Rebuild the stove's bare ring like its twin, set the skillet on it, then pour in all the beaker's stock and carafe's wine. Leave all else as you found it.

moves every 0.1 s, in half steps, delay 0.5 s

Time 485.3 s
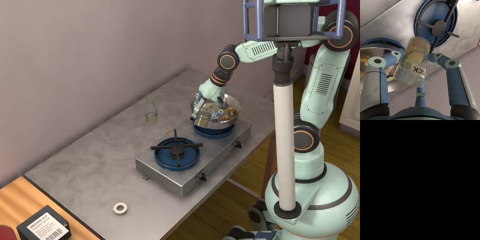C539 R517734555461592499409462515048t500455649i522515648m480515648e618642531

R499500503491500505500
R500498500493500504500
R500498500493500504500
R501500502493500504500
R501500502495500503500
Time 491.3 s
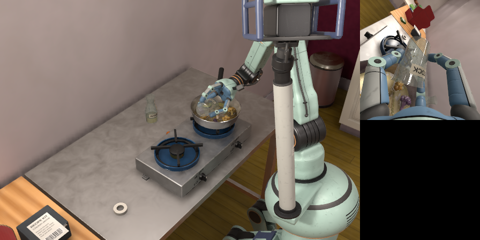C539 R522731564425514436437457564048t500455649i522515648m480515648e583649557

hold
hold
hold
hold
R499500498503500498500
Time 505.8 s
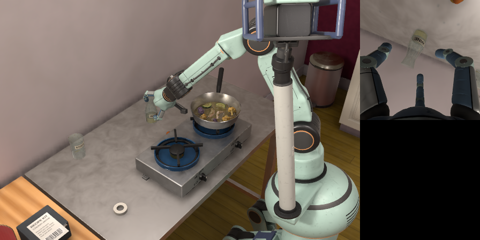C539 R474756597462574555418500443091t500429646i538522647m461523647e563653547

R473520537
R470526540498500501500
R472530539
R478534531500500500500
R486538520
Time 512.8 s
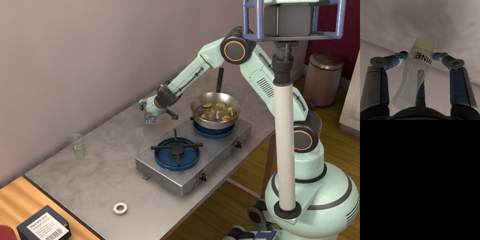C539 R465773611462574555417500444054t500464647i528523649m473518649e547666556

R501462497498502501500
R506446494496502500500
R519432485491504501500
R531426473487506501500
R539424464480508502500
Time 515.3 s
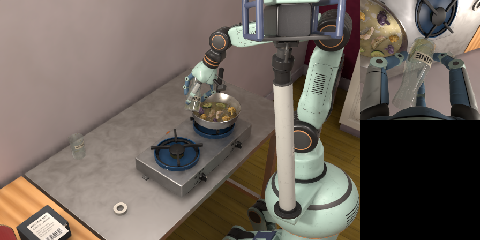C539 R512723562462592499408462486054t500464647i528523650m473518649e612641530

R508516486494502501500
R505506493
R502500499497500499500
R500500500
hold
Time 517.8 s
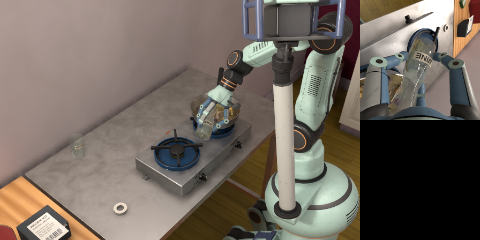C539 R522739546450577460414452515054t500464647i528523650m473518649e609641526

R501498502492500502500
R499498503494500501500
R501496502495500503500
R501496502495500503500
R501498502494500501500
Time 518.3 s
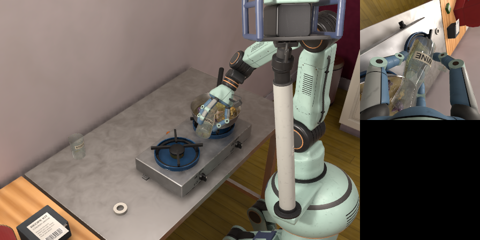C539 R522738547446568450416450523054t500464647i528523650m473518649e602641528

R501498502494500501500
R501498502492500502500
R501498502492500502500
R499498503495500503500
R502498503495500503500
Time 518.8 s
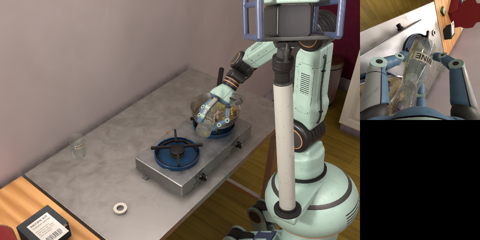C539 R522738547445563446417450526054t500464647i528523650m473518649e600641530

R502498503494500501500
R501496502494500501500
R501496502494500501500
R501498502494500501500
R502498503495500503500
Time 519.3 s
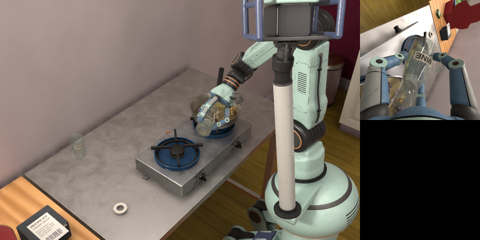C539 R522737547443559442419449529054t500464647i528523650m473518649e597642532

R502498503495500503500
R501496502494500501500
R499496503494500501500
R501498502494500501500
R502498503494500501500
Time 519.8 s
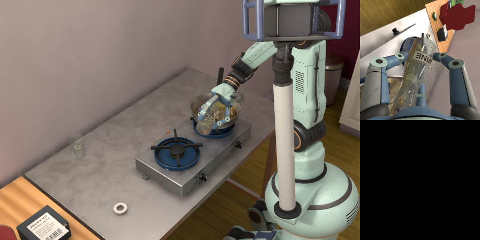C539 R523736548442554439419450532054t500464647i528523650m473518649e595642535

R502496503493500504500
R501496502493500504500
R501498502494500501500
R500496504494500501500
R500496504494500501500
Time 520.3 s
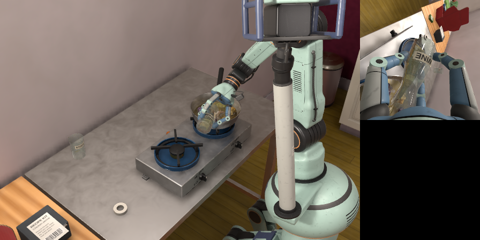C539 R523736549441550436420451534054t500464647i528523650m473518649e593642537

R501496502495500503500
R501496502495500503500
R502498503494500501500
R500498504494500501500
R500496504494500501500
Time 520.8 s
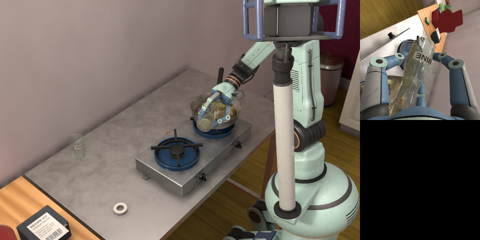C539 R523735549440544433421451537054t500464647i528523650m473518649e591643540

R502496503495500503500
R501496502495500503500
R501496502494500501500
R500496504492500502500
R500496504492500502500
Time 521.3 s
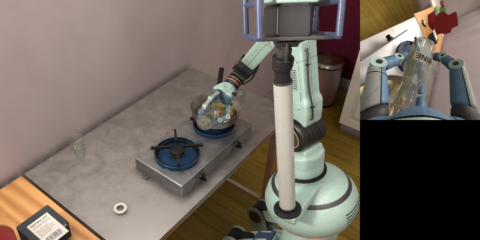C539 R524734550440540431422452540054t500464647i528523650m473518649e589644543

R502496503494500501500
R502496503493500504500
R503496505491500505500
R501496506490500503500
R501494506488500502500
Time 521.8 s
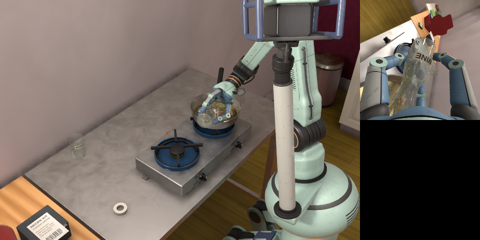C539 R524732551439534429423452543054t500464647i528523650m473518649e587645546

R502494508488500502500
R503494510487500505500
R503494510485500506500
R504492511482500505500
R504492511481500506500
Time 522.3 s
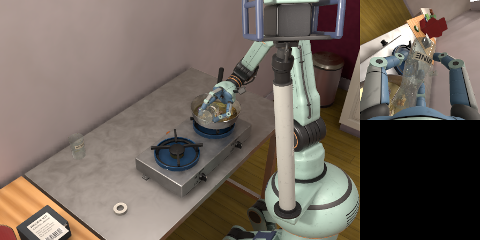C539 R524731552438526426425454547054t500464647i528523650m473518649e585646550

R504492511481500506500
R503494514481500506500
R502494512484500504500
R502496508489500504500
hold
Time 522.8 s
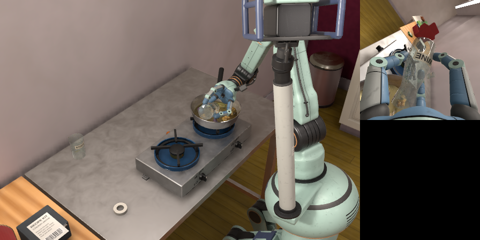C539 R525729555437512423427458553054t500464647i528523650m473518649e582649557

hold
hold
hold
hold
hold
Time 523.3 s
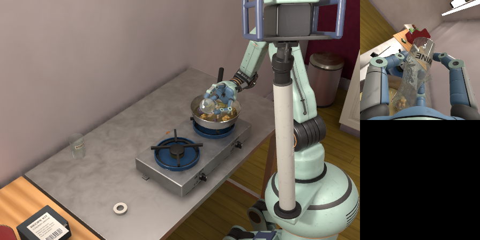C539 R526727558437498423429462559054t500464647i528523650m473518649e579653565

R499500498503500498500
R499500494510500497500
R497502486519500494500
R494504481529500490500
R492504477537500488500
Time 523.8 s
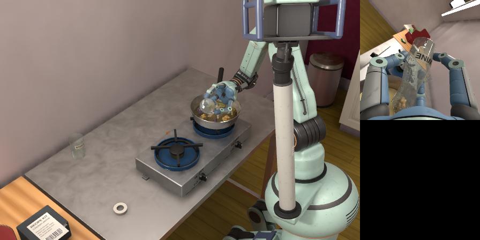C539 R526727558437498422429462559054t500464647i528523650m473518649e579653565

R493504476540500486500
R494506473546500483500
R493508476550500483500
R493506479552498482500
R491498489552496477500
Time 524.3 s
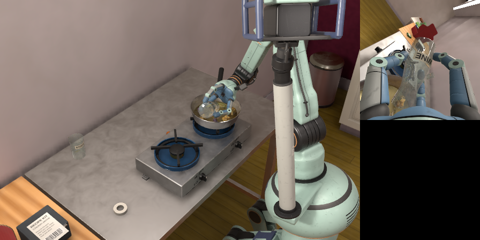C539 R525728554437515424426457552054t500464647i528523650m473518649e582649557

R487478517546492471500
R477460545539488464500
R461464564537488460500
R444476571537490460500
R432486574539492464500
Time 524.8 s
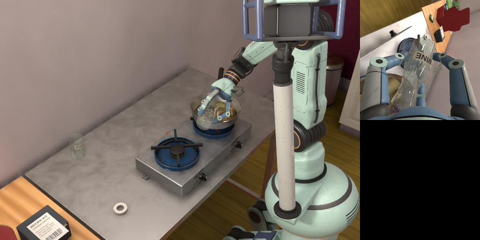C539 R523731548444557440418451529054t500464647i528523650m473518649e596642533

R427494570539492468500
R427500570542490473500
R425502571544488477500
R430506568544486484500
R430514568545484490500
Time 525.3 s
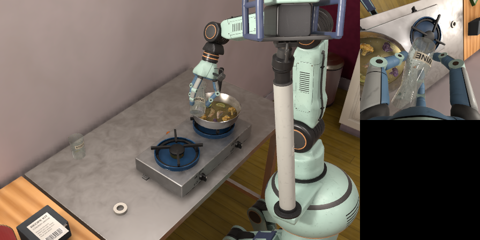C539 R514724564476590465403476506054t500464647i528523650m473518649e597642535

R435532563545480497500
R438552556542476506500
R445566550538474510500
R452576546535474512500
R455582542533472513500
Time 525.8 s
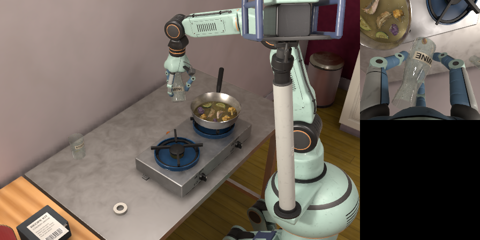C539 R494724584498600503400499490054t500464647i528523650m473518649e575648547

R459584537531470514500
R462588538531470514500
R465586536529472514500
R472586528523476512500
R482584517517482509500
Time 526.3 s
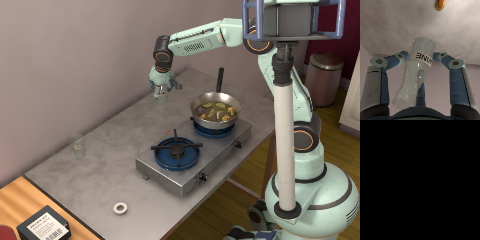C539 R477740600487592538405500468054t500464647i528523650m473519649e564653549

R493574508
R502562503503496501500
R506544503
R505526501
hold
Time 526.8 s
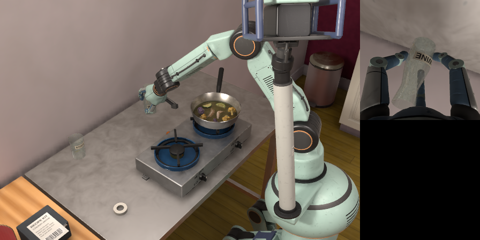C539 R466761610465576554416500446054t500464647i528523650m473519649e554660553

R503504501
hold
hold
Rt500489500i508504500m491505500
Rt500479501i511506500m489506500
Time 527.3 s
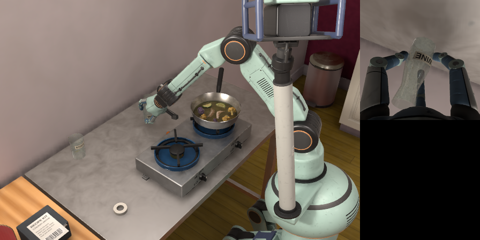C539 R465773611462574555418500443054t500464647i528523650m473518649e548666556

Rt500479500i512507500m489507500
Rt500479499i509504499m490505499
Rt500483498i503498498m496501498
Rt500489499i501496498m499498498
Rt500493500i499495498
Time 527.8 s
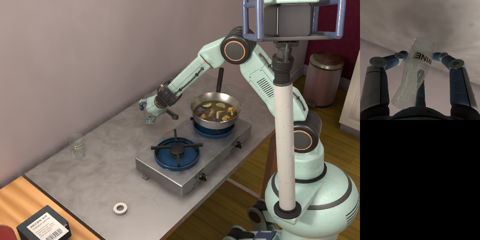C539 R465773611462574555418500443059t500460647i530523650m471520649e548666556

hold
hold
R499490498
R499478498
R498462497
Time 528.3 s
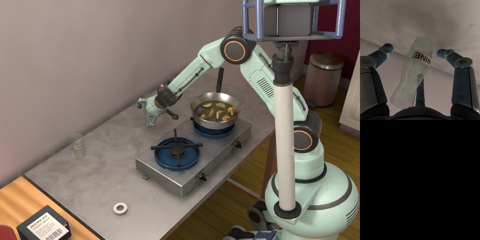C539 R465773611462574555418500443091t500432646i539525648m461524647e547666556

R499450494
R510446481
R521448465
R530454453
R534452451
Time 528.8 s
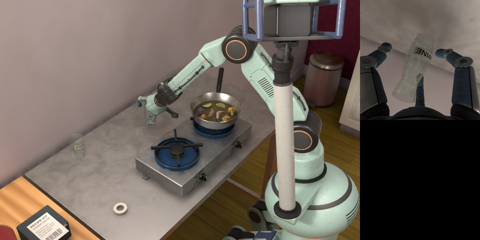C539 R465770611462574555418500443091t500429647i539523647m461523647e549665555

R531440457
R522428466
R515430478
R508436486
R503454494
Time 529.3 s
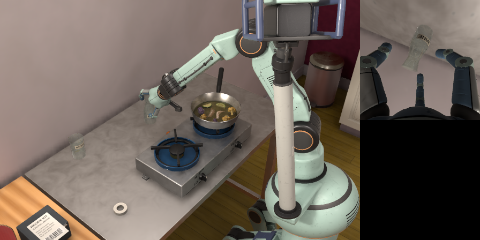C539 R470756602462574555418500443091t500429647i539523647m461523647e558657550

R502472496
R502488499
R500496500
hold
hold
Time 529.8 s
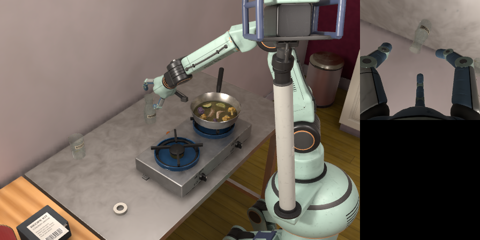C539 R475738595462574555418500443091t500429647i539523647m461523647e571649544

hold
hold
hold
hold
hold
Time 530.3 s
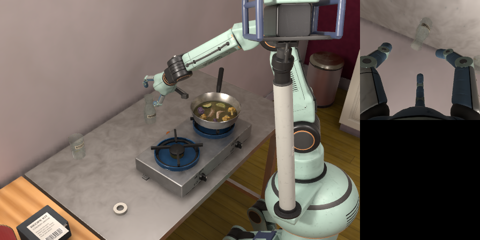C539 R475736594462574555418500443091t500429647i539523647m461523647e573648544

hold
hold
hold
hold
hold
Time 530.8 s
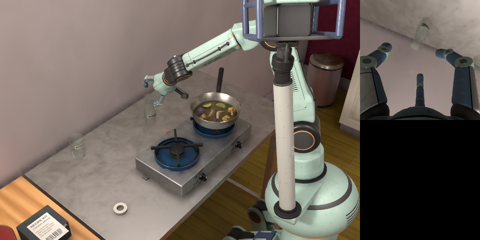C539 R475736594462574555418500443091t500429647i539523647m461523647e573648544

hold
hold
hold
hold
hold
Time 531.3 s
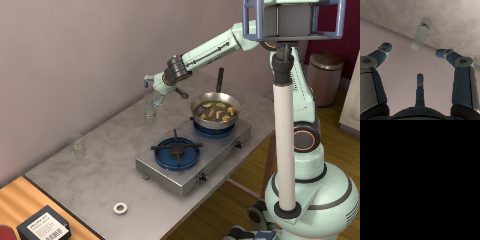C539 R475736594462574555418500443091t500429647i539523647m461523647e573648544

hold
hold
hold
hold
hold
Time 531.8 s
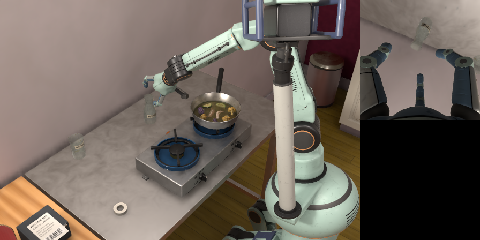C539 R475736594462574555418500443091t500429647i539523647m461523647e573648544

done
